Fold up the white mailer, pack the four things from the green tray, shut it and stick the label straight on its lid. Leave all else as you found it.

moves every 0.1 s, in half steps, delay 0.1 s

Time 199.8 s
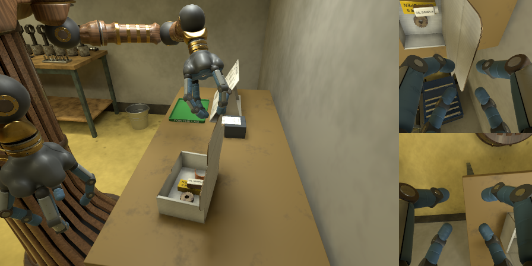C534 R416608329501600500584500555080t500450679i549500678m500550679r451500679e341563261 L507577396522583449583512555057t500538679i538500679m500462679r461500679e461543529

L499502502
L499502502
hold
hold
L502510494t500497500i498500500m500503500r503500500
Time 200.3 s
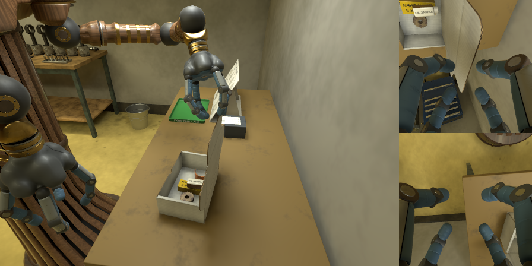C534 R416608329500600500584500555080t500450679i549500678m500550679r451500679e341563261 L508578396522583449583512555057t500538679i538500679m500462679r461500679e461543529

L505522487t500495500i496500500m500505500r505500500
L506528483499500502500t500495500i496500500m500506500r505500500
L506526483501500503500t500496500i495500500r505500500
L506526483t500498499i497500499m500503499r503500499
L506524485499498502500t500495498i493500497m500508497r508500497
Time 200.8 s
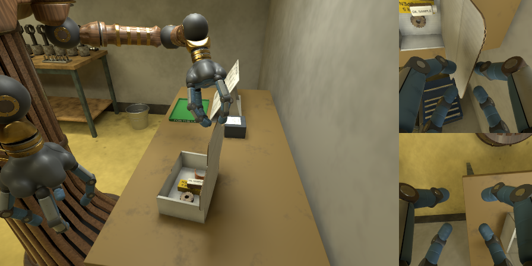C534 R416608329500600500584500555080t500450679i549500678m500550679r451500679e341563261 L509584392521584450582513555046t500533679i534500679m500467679r466500679e462546525

L503514492t500499500i499500500m500502499r502500499
L500502500t500497499i496500499m500505498r505500498
Lt500495498i492500497m500508497r508500497
Lt500502501i501500501m500497501r497500501
hold
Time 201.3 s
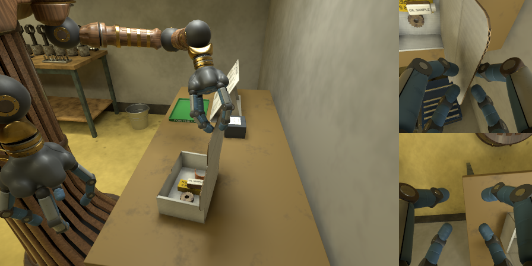C534 R416608329500600500584500555080t500450679i549500678m500550679r451500679e341563261 L510587390520584450582514556035t500528677i528500677m500474676r474500676e463548522

Lm500493503r493500503
L497498503
L497496503
hold
hold
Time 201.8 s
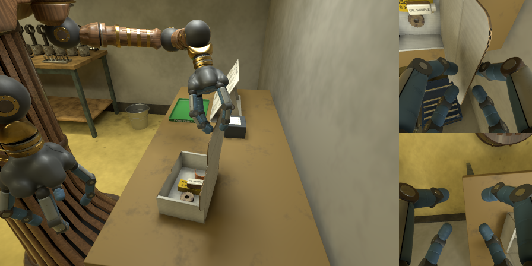C534 R416608329500600500584500555080t500450679i549500678m500550679r451500679e341563261 L510587390520584450582514556044t500532679i531500678m500469679r469500679e463548522

hold
Lt500495500i496500500m500505500r505500500
hold
Lt500495500i496500500m500505500r505500500
Lt500495500i496500500m500505500r505500500
Lt500495500i496500500m500505500r505500500
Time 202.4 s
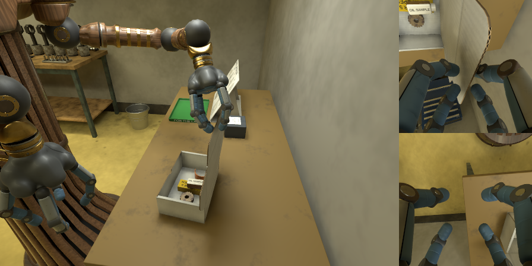C534 R416608329500600500584500555080t500450679i549500678m500550679r451500679e341563261 L510587390520584450582514556032t500526679i527500679m500474679r474500679e463548522

Lt500495500i495500500m500505500r505500500
Lt500495500i495500500m500506500r505500500
Lt500495500i495500500m500506500r505500500
Lt500495500i495500500m500506500r506500500
Lt500495500i495500500m500506500r506500500
